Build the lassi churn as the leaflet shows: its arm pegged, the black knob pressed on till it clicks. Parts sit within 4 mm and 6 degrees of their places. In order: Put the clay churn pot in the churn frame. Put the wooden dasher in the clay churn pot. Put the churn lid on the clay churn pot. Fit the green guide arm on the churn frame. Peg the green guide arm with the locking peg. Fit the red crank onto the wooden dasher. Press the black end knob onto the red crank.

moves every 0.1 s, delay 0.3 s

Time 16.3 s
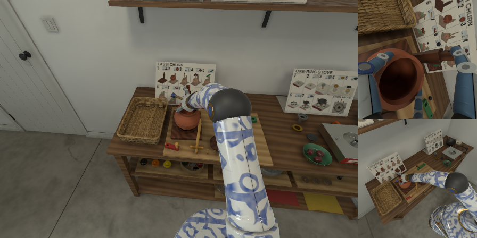C546 R510659430488567574580463547126t500438646i571541647m442538646e528568318

R500501500
hold
hold
hold
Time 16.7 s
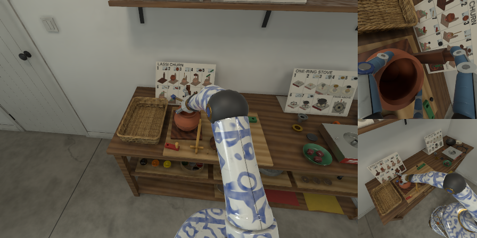C546 R510661430488567574580463547126t500438646i571541647m442538646e527570319

Rt500497501i506504497m494503500
hold
Rt500500502m493504499
Rt500501502m492504498
R501502500500500500500m494504499
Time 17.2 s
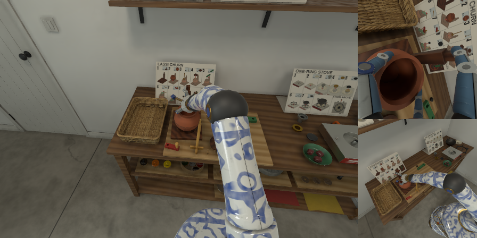C546 R510661431488567574580462547131t500437647i573542646m440540646e527570319

Rt500499501m495503499
Rt500495499m496503499
Rt500491498m496502499
Rt500487496
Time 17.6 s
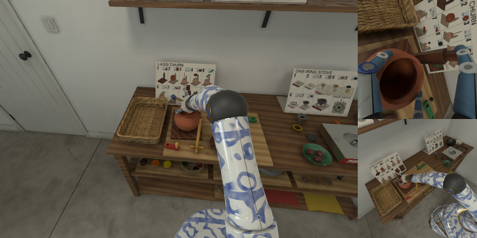C546 R510661431488567574580462547141t500435649i576545644m431545645e527570319

Rt500489497m497500499
Rt500490498m497499500
Rt500492499m497498500
R500498500t500492498
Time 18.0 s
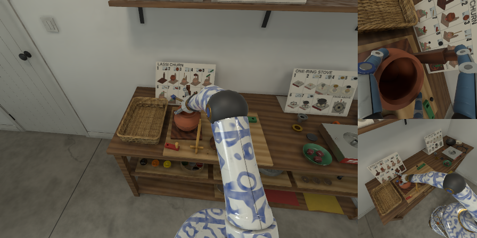C546 R510662431488567574580462547142t500424646i576545644m427547644e527570319

R500491500t500494498
R500483500m499499500
R500479499t500498500
R500480499
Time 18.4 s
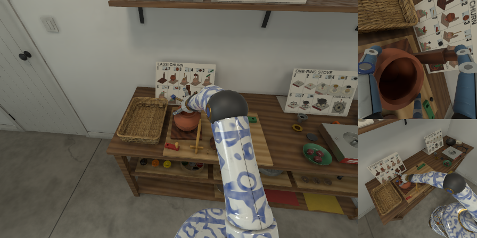C546 R510661431488567574580462547142t500414644i576545644m424545643e527570319

R500487500
hold
hold
hold
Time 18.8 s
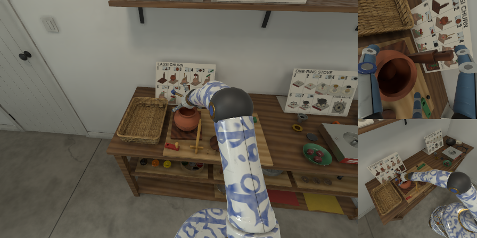C546 R510654430488567574580462547142t500411643i577545644m423545643e528566317

R501497496t500510503i492495503m509495503
R503495492500501501500t500516503i487492503m514492503
R506492486501501502500t500518502i485491502m515491502
R507490482501502502500t500511501i489493501m512493501
R509487478501502503500t500507500i490494500m511494500
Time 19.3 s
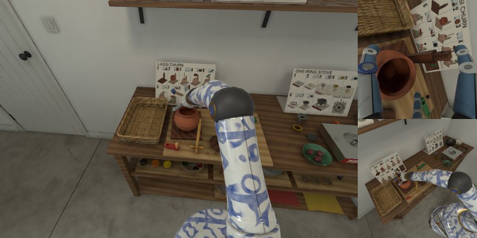C546 R510652430488567574580462547142t500412644i575544644m424544644e529565316

R510485474502503503500i490494500m511494500
R512484471503504504500t500503500i490495500m511494500
R512484469502505504500t500504500i490495500m511494500e500478473
R513485469501505504500t500506500i490494500m511494500e500479472
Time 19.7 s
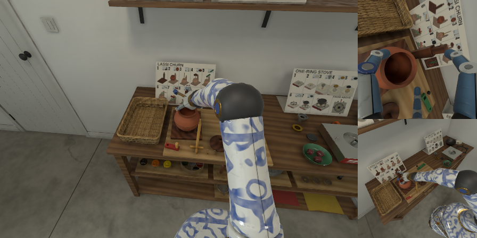C546 R513648423488565575582464544122t500430647i559534647m441534647e531559310

R512486468500505504500t500509500i490494500m511494500e500481472
R512487468498506502500t500510500i490494500m510494500
R511487467496507500500t500510500i490494500m510494500
R510488467495508498500t500510500i490494500m510494500
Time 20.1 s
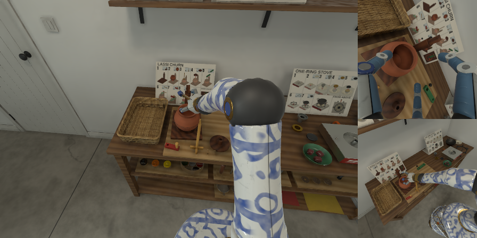C546 R518641410489562578587468537099t500436647i547528647m454527646e531550299

R509490466494508496500t500509500i489494500m510494500
R507492466493508495500t500510500i495497500m504497500
R505494468494508495500t500512500i495497500m504497500
R504495472496507495500t500512500i497498500m502499500
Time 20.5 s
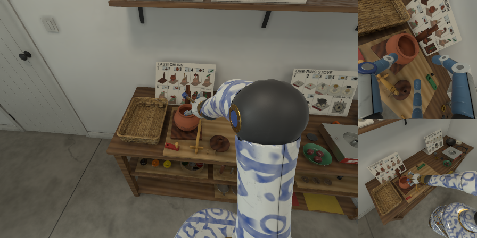C546 R523636397496564577590470530073t500448647i536521647m466520647e528543286

R503496476497505496500i499499500m501500500
R501497481498503498500t500507498i489494497m510494497
R501498487499502499500t500502500i499499500m501500500
Rt500505499i494497498m505497499
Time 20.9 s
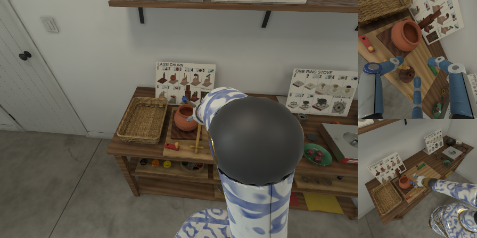C546 R525633384506569572591466524056t500459647i530517647m471516647e518540273

R500500499t500502501i504502501m496502502
R500500500m497502501
hold
hold
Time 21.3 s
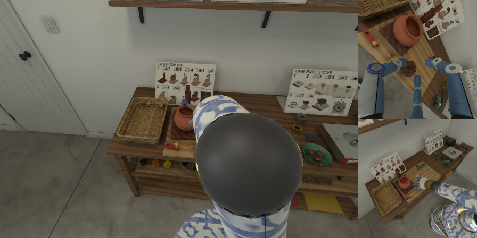C546 R526632377511570571591465522043t500467646i524514646m476514646e514539267

hold
hold
hold
R500500501
hold
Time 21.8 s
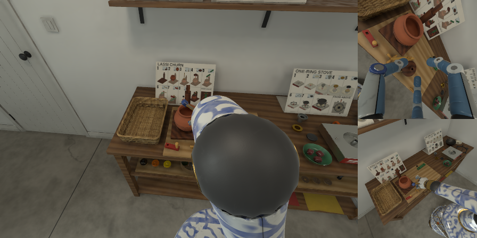C546 R526632377511570570591464521047t500469647i527515647m473516647e514540267

hold
hold
R499505508
R499510516
R499516519500499499500
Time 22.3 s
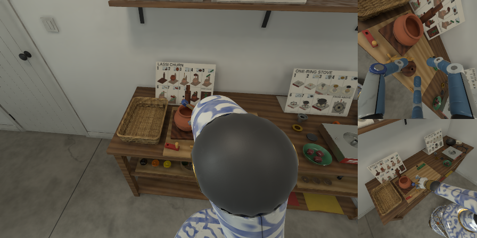C546 R526632377511570570591464521047t500469647i527515647m473516647e514540267

R499520515
R499520509
R500519504
R500515501
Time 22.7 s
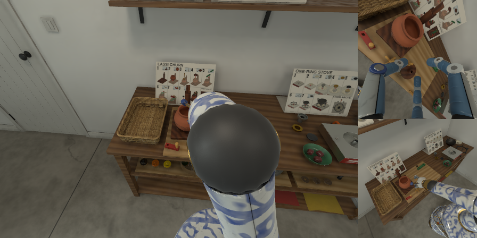C546 R525636382511570570591464522047t500469647i527515647m473516647e513542274

R500510500
hold
hold
R500500499
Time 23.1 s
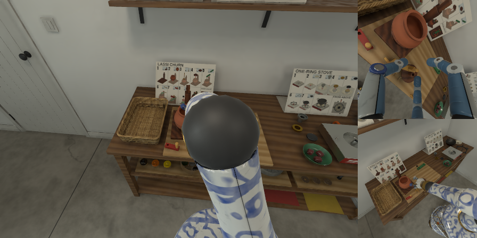C546 R525645385511570570590464522047t500469647i527515647m473516647e512545281

hold
Rt500511500m509495500
Rt500510503m507496502
Rt500511502m507496502
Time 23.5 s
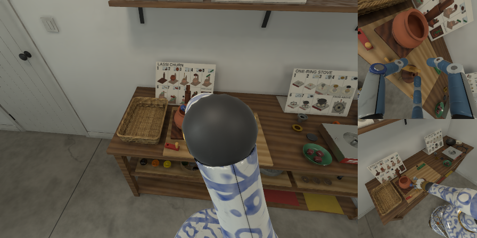C546 R525646385511570570590464522047t500469647i527515647m473516647e512545282

Rt500514499m509495500
Rm509494498
hold
hold
